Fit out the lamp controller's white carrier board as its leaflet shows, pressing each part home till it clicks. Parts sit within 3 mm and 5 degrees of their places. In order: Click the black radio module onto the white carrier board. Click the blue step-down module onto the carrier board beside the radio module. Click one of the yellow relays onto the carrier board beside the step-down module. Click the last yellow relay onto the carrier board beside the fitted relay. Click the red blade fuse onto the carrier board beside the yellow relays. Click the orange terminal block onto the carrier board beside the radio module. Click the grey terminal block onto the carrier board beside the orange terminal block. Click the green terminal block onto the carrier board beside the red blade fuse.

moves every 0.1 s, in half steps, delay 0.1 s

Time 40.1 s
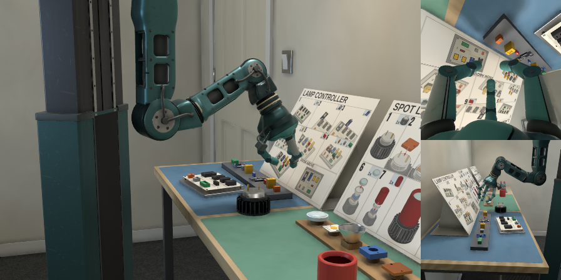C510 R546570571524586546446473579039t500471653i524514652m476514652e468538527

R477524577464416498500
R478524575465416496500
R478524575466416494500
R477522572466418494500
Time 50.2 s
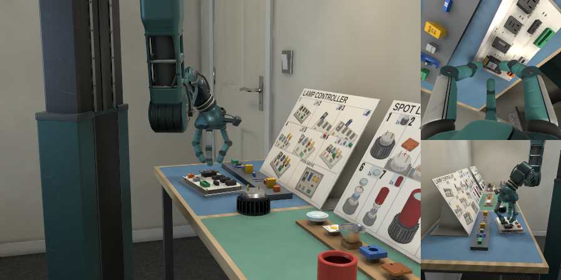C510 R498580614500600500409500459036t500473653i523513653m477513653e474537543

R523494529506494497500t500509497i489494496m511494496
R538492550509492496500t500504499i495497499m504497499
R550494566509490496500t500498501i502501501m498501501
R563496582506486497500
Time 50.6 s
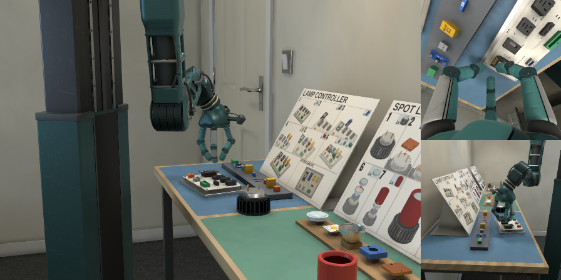C510 R503578620502600504410503456021t500480651i516509650m484509650e475536547

R571498594502484497500
R568502587496484500500
R558506572491484504500
R541510549491488504500
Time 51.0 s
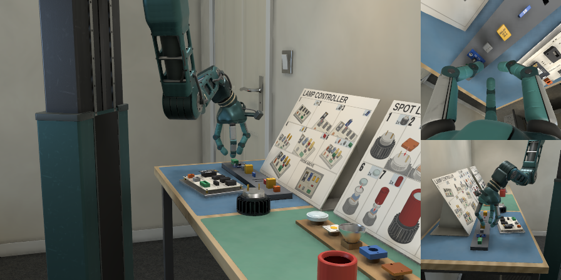C510 R517578638502600504416504446031t500476652i521512652m479512652e482530564

R525512528496492502500
R510508510500496500500
hold
hold
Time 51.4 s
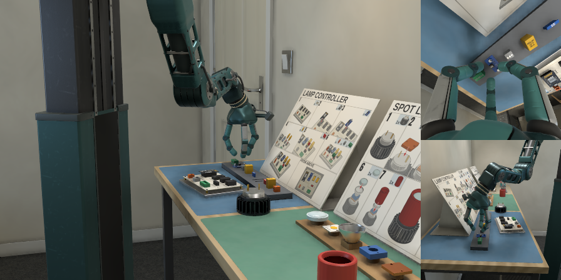C510 R523581646500600500419500441031t500475652i521512652m479512652e487525573

hold
R499508502
R499514502
R500522500
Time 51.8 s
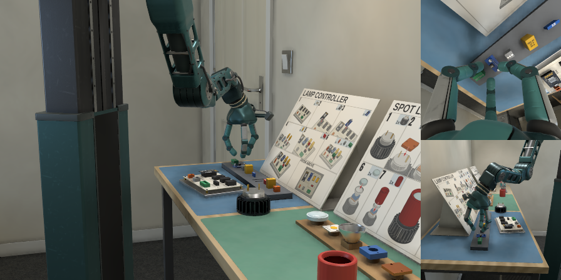C510 R523581646500600500419500441031t500475652i521512652m479512652e487525573

R500526500500498500500
R500526500
R500522500
R500518500
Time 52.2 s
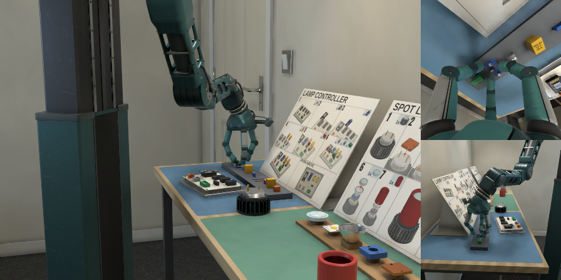C510 R523587646500600500420500440031t500475652i521512652m479512652e487525573

R500512500
hold
hold
Rt500503500i498499500m502499500
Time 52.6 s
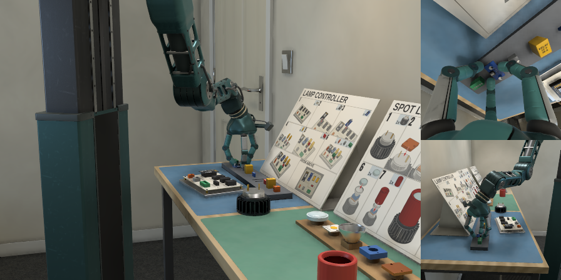C510 R523589646500600500420500440031t500475652i521512652m479512652e487525573

Rt500505500i496498500m504498500
Rt500505500
Rt500505500i496498500m504498500
Rt500505500i500500501m504498500
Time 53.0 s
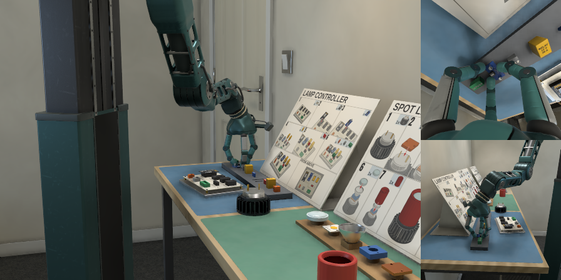C510 R523589646500600500420500440024t500480653i518510652m482510652e487525573

Rt500501500i499500500m501500500
Rt500503498i495497497m504497497
Rt500505497i492495496m507496496
hold
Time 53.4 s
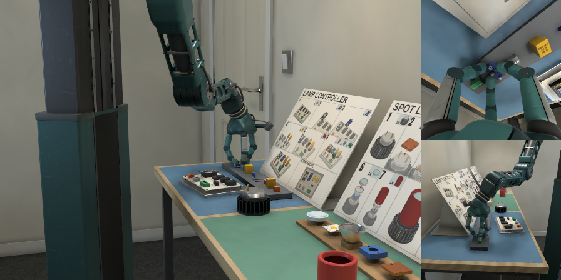C510 R523589646500600500420500440022t500482653i517510653m483510653e487525573

R500502500t500505498i492495497m508495497
Rt500503499i493496497m507496497
Rt500504498i492495496m508495496
Rt500505498i491495496m509495496
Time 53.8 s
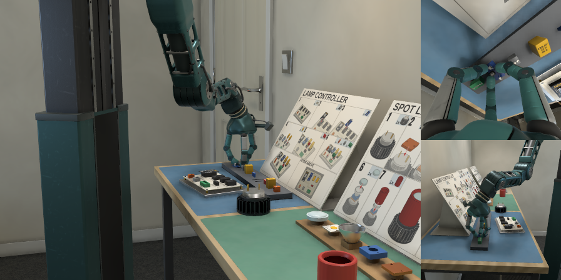C510 R523589646500600500420500440018t500485651i516509652m484509652e487525573

hold
R500496500
R500486500
R500472500t500504498i492495496m507496497
R498462496t500503499i493496497m505497498
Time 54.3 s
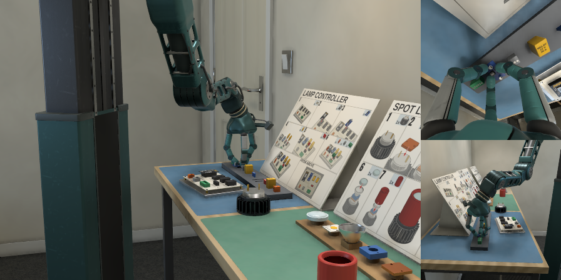C510 R523587646500600500420500440017t500485651i516509652m485509652e487525573

R492458482504500498500
R482456462507498495500
R466466430511494493500i492495496m506497497
R455480402512492491500t500504498i491494495m507496497
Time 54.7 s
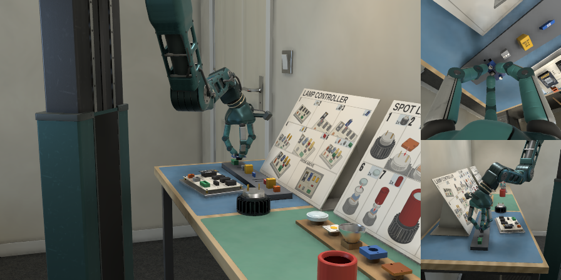C510 R521579642502600503420503440017t500485652i516509652m485509652e485528567

R448496385504492493500t500505498i490494495m508496497
R448508385495492497500
R454516400488492500500m509495496
R463520419485494503500t500506497i489493494
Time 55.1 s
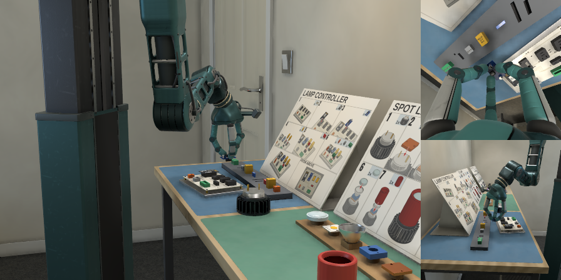C510 R511577620507600507424510435017t500485652i516509652m485509652e476537543

R476520442485496503500
R484516463489496503500
R492508482t500503499i493496497m506496498
R497504494497500501500
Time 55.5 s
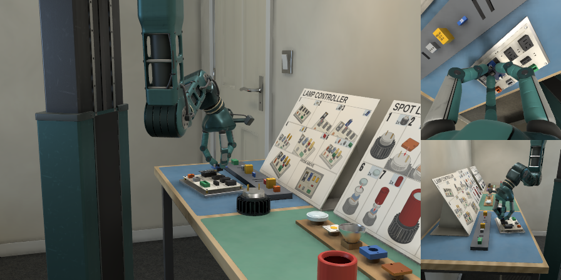C510 R505580606505600499427503432017t500485652i516509652m485509652e473538533

Rm506496497
hold
Rt500499500i495497497m503498498
R498506499503500495500
